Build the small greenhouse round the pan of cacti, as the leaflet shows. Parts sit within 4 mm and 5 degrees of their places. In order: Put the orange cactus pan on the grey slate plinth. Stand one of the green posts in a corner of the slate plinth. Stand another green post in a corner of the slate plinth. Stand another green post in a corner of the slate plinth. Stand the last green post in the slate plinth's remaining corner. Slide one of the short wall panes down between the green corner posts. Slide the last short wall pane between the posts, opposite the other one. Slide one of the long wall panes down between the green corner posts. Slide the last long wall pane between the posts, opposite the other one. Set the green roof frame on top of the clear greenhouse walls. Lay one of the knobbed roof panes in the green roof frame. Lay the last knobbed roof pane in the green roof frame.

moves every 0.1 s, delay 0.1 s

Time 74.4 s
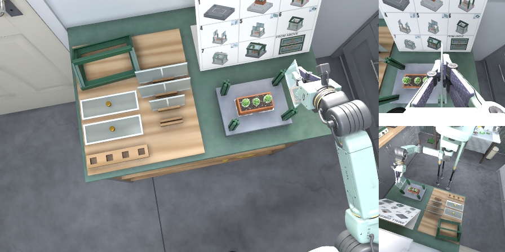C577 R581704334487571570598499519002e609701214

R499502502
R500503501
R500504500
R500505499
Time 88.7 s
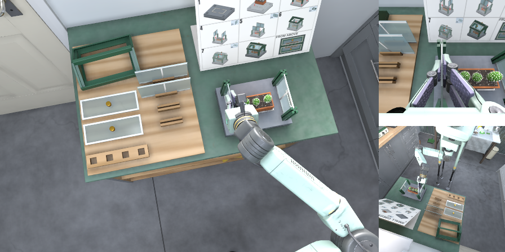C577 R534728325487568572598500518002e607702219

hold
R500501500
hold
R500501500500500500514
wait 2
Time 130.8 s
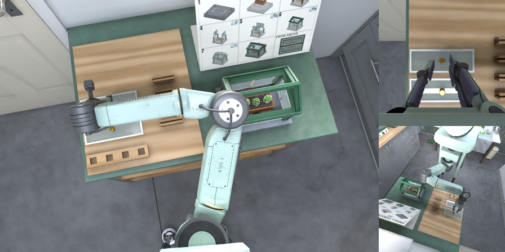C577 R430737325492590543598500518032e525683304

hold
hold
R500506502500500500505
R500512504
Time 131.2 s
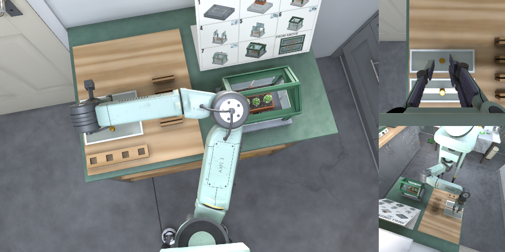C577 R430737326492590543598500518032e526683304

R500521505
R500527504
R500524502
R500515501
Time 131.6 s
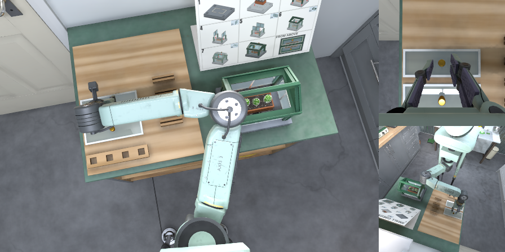C577 R430747327492590543598500518037e526687305

R500507500
hold
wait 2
R500500500500500500472
hold
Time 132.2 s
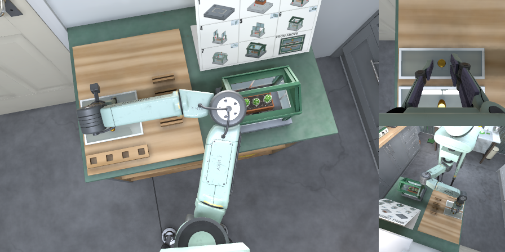C577 R430749327492590543598500518037e525689306

hold
hold
hold
hold
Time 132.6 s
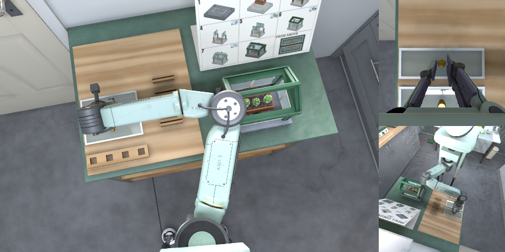C577 R430749327492590543598500518017e525689306

hold
hold
R501497500
R502491500
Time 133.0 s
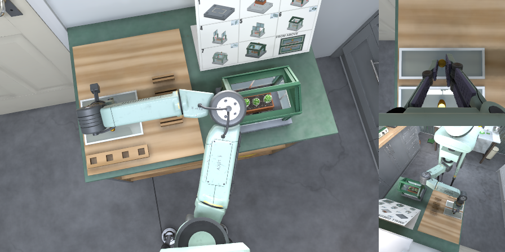C577 R430750327492590543598500518016e525689306

R506482501499500500500
R514473502498500500500
R523466503497500500500
R531462503496500499500
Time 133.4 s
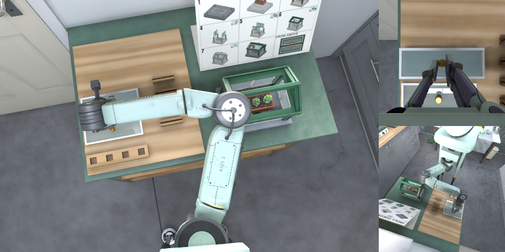C577 R434742328492590542598501518016e529686304

R537463504496500499500
R542465505495500499500
R545467505494500499500
R546471505494500498500e531500484
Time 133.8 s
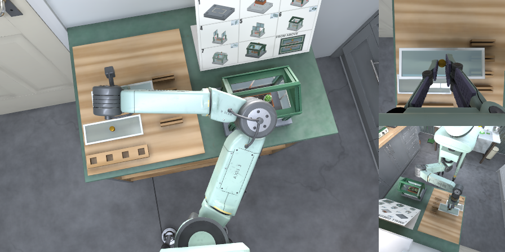C577 R449726329492593536598501518016e543681297

R548474505494501498500
R550476506494501499500
R551478506494500499500
R551481505494500498500
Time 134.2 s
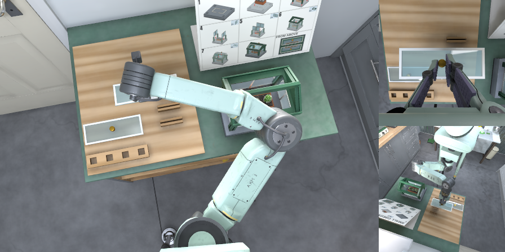C577 R470714331493596527598502518016e557682289

R551482505494501498500
R552483506493501498500
R553486506493500498500e519493477
R553488506494500499500e518492476
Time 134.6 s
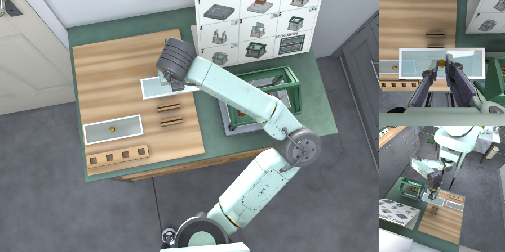C577 R493705333495598518598502517016e568682281

R554488506494501499500e515494479
R553490506493501498500e511488478
R555493506493500498500e509489480
R555494505494500498500
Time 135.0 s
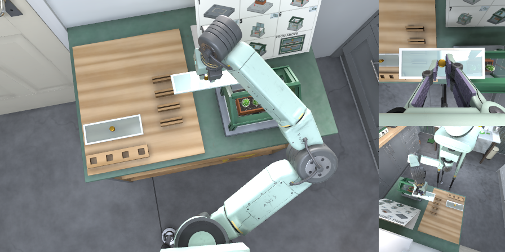C577 R517701336496600508599502517016e574678271

R554499506494500498500e506496487
R553504506494500499500e505494488
R547509505494501499500e505499492
R538515504496501498500
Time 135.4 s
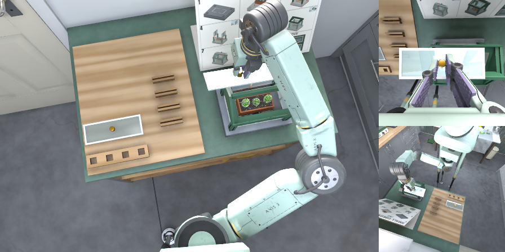C577 R541700338497600498599503517016e577676264

R526518503497500498500
R514516502
R506511501
hold
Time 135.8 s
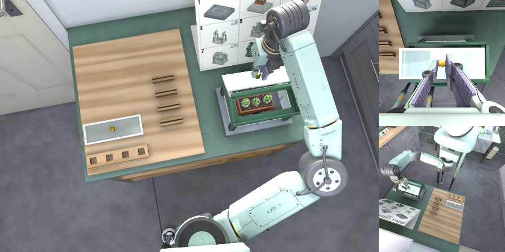C577 R553707339499600493599503516016e580679263

hold
hold
R501501500499500500500
R503503500
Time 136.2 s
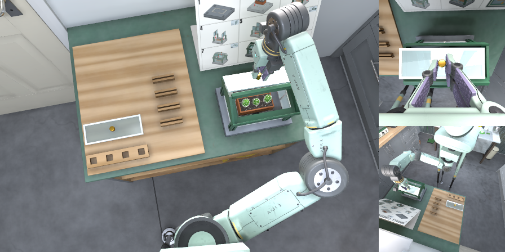C577 R554708339499600493599502516016e580680263

R504504500
R504504500500501500500e500496496
R504504500e499493495
R504504501500500500500e499493495
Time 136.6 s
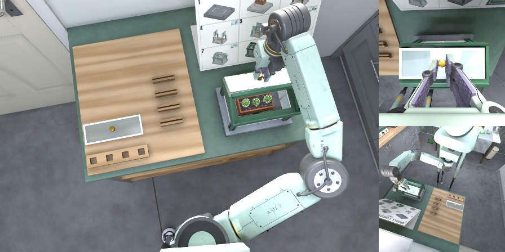C577 R556710339499600492599502516016e580680262

R503504501500499499500
R500503500501499498500
R498503499501499498500
R498503499
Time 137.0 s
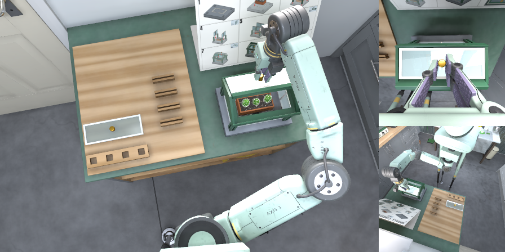C577 R556712339501600493599500517016e580678261

hold
hold
R500501500
hold
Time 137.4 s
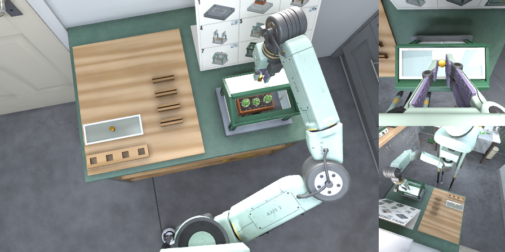C577 R556712339501600493599500517016e580678261

hold
R500501500499500500510
R500500501
hold
hold
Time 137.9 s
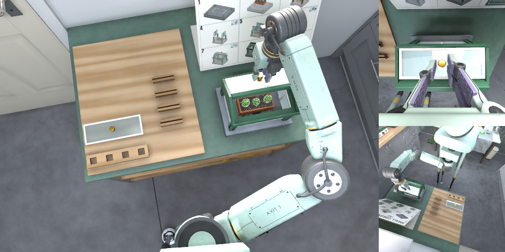C577 R556712339501600492599500517026e580678261

hold
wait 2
R499495502
R498490505
R497486507
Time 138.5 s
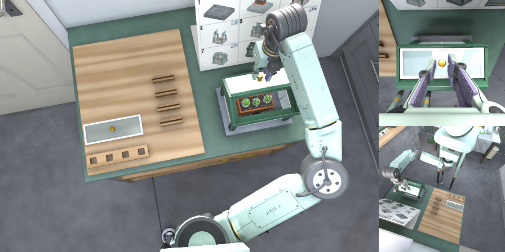C577 R556710340501600492599500517026e579677262

R495485505501500500500
R488484500
R479485494502500500500
R467490489504500501500
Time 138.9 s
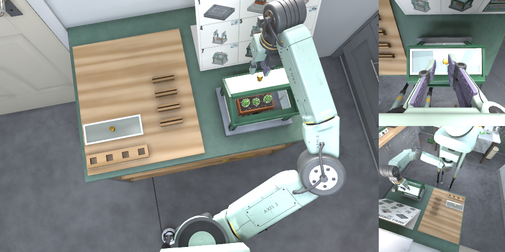C577 R551704341501600493599500517026e576674264

R458495486504500501500
R452500484505500501500
R452505484505500501500
R451508483504500502500
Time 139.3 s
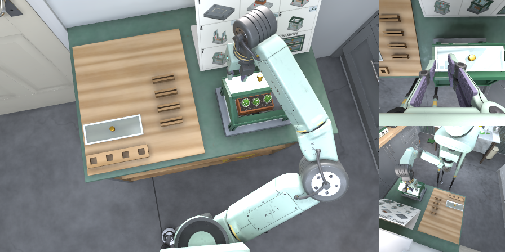C577 R533702335501600501598499517026e576671261

R451510483504500502500
R450512483505500502500e499510512
R451512484505500502500e497512517
R452514485504499502500e493506516
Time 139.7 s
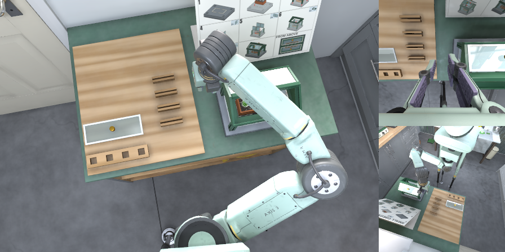C577 R511707328499600508599500517026e575671263

R451515484504499501500e490510522
R451515483505500501500e488509524
R453516484504500502500e485509525
R454516484504500502500e481509527
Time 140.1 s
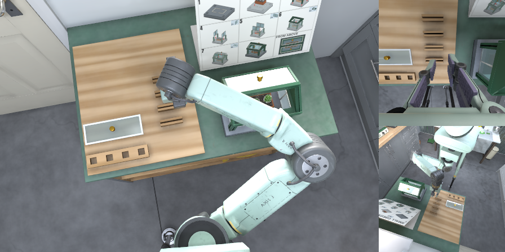C577 R490713321498599515598499518026e571675272

R453517485504500502500e477507527
R453518485505500501500e472510531
R453518484505500501500e469506529
R453519484504500502500e467501525
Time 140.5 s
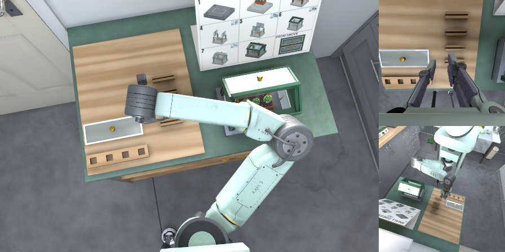C577 R469721314497597522598499518026e561678285

R454519484504499502500e462508527
R455520485505499501500e459509526
R456521486505500501500e458501520
R459519486504500501500e459502517
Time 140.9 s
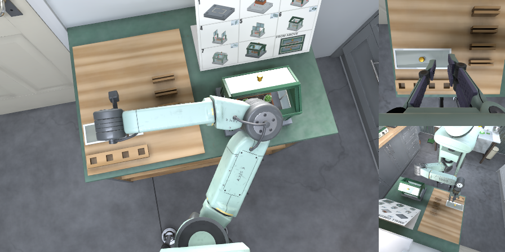C577 R448730308495596529598500518026e544680296

R467516489503500501500e465513517
R477512492502500502500e474513512
R486508495502500501500e486506506
R494503498
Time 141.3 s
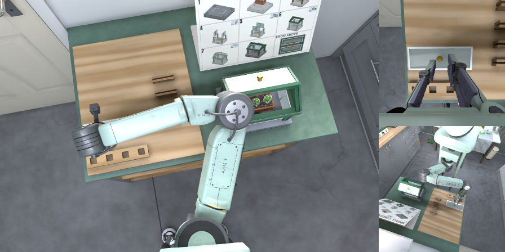C577 R436736303494594533598500518026e528683304

hold
hold
hold
hold
R500505502500499500511
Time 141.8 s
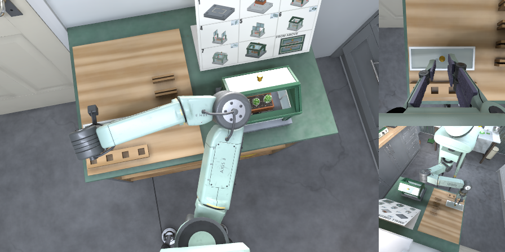C577 R435737303494594534598500518026e526684304

R500512504
R500521505
R499526505
R500523503
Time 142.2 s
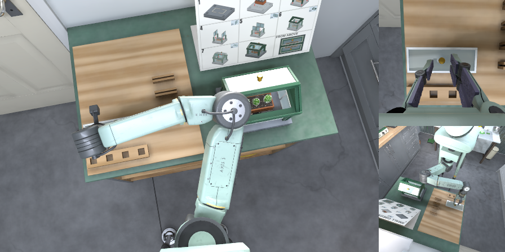C577 R435742305494594534598500519037e526686305

R500515501
R500508500
hold
hold
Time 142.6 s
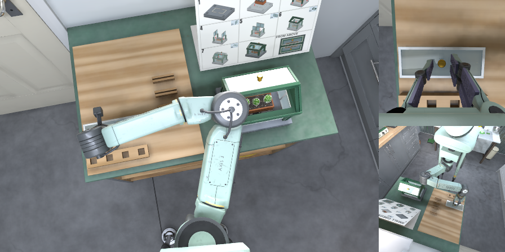C577 R434749305494594534598500519037e526689306

hold
R500499500500500500472
hold
R500500500
hold
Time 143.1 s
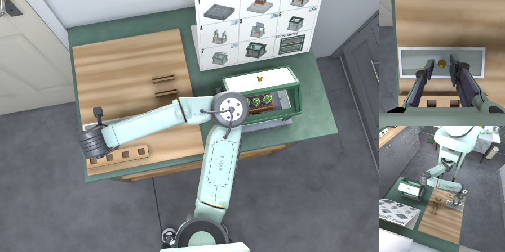C577 R435749305494594534598500519032e526689306

hold
hold
hold
hold
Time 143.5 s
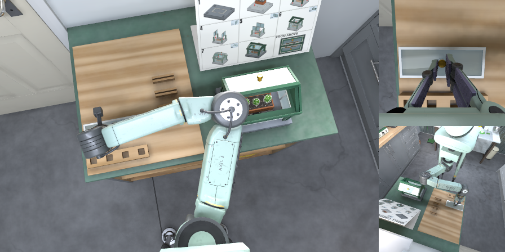C577 R435749305494594534598500519016e526689306

R501497500
R502492500
R507483500
R514475501501500501500
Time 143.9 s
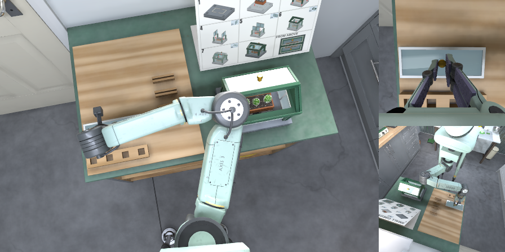C577 R435748305494594534598500519015e527688305

R522467502503500501500
R529463502504500501500
R534461502504500501500e535491483
R537461502504500501500e537494481
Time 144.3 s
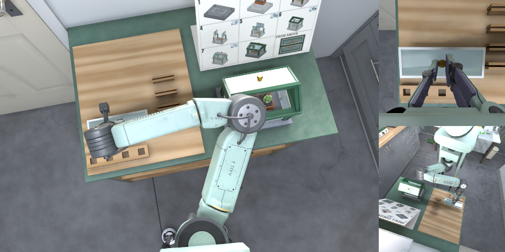C577 R444734306492592537598501519015e537683300

R540464502504500500500e538496479
R541467503505501500500e538500478
R543469503505501501500
R545471503505500501500
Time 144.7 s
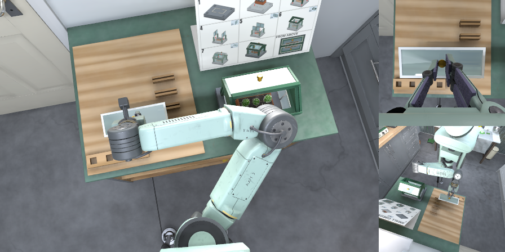C577 R461718306491590543598501519015e555682291

R546474503505500501500e542504465
R548475504506500501500e544502456
R549477503506500501500e543504450
R549481503505500501500e539510450
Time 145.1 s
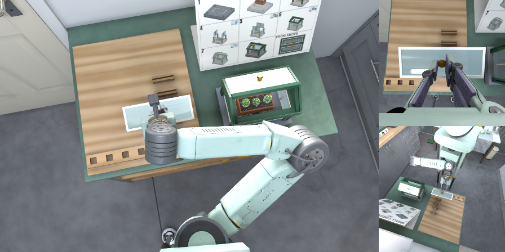C577 R481706308489585551598502519015e574684275

R550483504505501501500e535513448
R551484504506501501500e531518449
R552486503507500501500e526528455
R552489503507500501500
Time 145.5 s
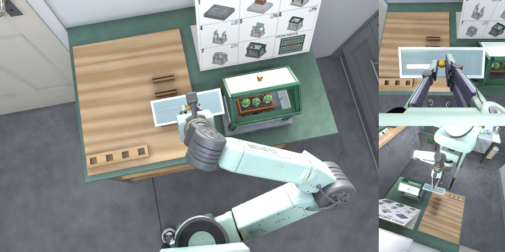C577 R503698309487581558598502519015e589691253

R552493503506500501500
R553495503506500501500
R553499503506501501500
R554503503506501502500
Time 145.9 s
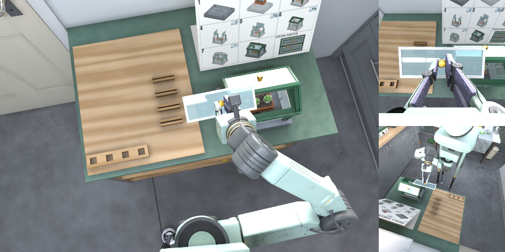C577 R526695310485574565598502520015e596708237

R551508503506500502500
R548514503506500501500
R540521503505501500500
R530526502503501500500
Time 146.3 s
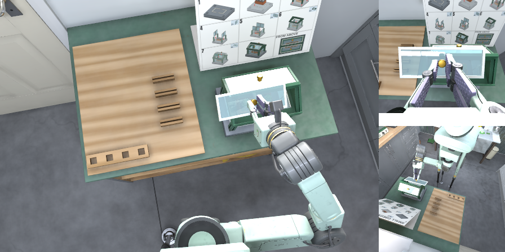C577 R549698311483567572598503520015e597728225

R517524501502500500500
R509519501
R503511500
R501504500
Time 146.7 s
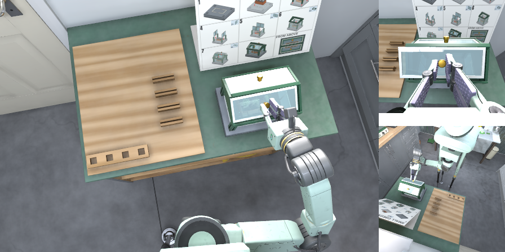C577 R559708311483564575598503520015e593743219

hold
hold
R501501500
R503503500500501501500
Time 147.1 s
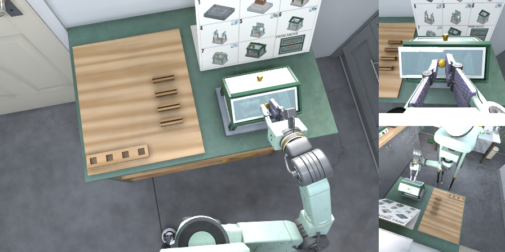C577 R559709311483564575598502520015e593744219

R504504500
R503504501
R504504501
R504504501
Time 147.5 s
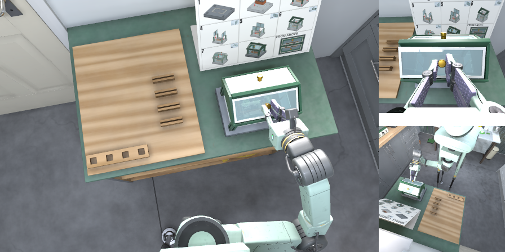C577 R560711312483564575598503519015e592745218

R503503500500500499500
R500503500500501498500
R498503499500501498500
R498503499500501499500
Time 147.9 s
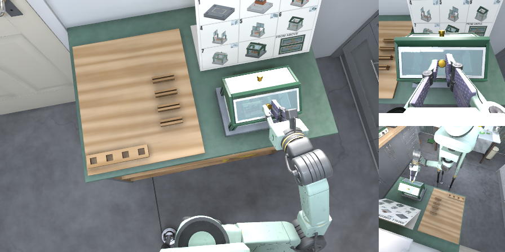C577 R561713312485565575598501519015e592747218

R499502500
R499501500
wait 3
R500500500500500500510
hold
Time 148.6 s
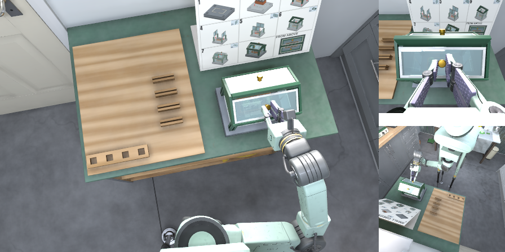C577 R561713311486565575598501518015e592747218

hold
hold
hold
hold
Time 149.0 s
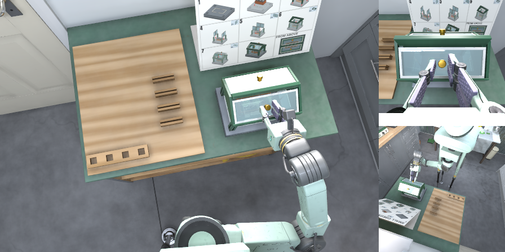C577 R561713311486565575598501518026e592747218

hold
R501495497500500500540
R501489494500500500540
R502479490500500500540
R503469486500500500538
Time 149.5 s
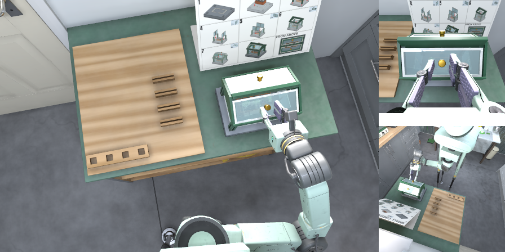C577 R561710310486565575598501518036e593745217

R503461483
R503457482e509458486
R503459483e507459482
R503465485
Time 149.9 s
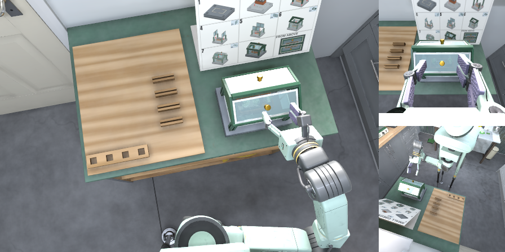C577 R562693302486565575598501518070e596730214

R502476491
R501486495
hold
R500498500
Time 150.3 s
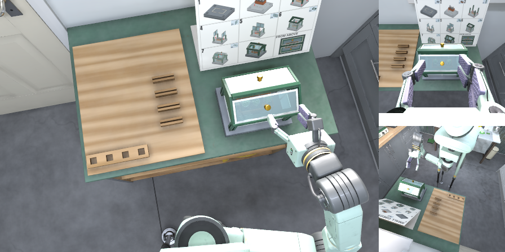C577 R563683298486565575598501518070e597720211

hold
R500500500
hold
hold
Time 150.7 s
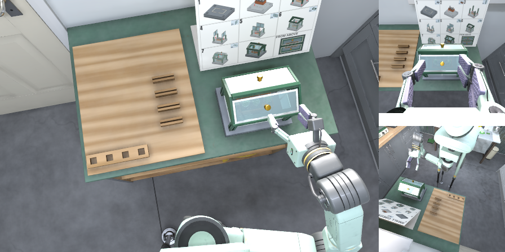C577 R563683298486565575598501518070e597720211

hold
hold
hold
hold
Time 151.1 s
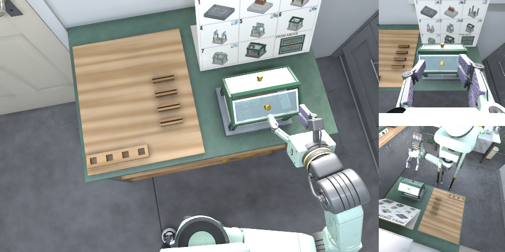C577 R563683298486565575598501518070e597720211

done
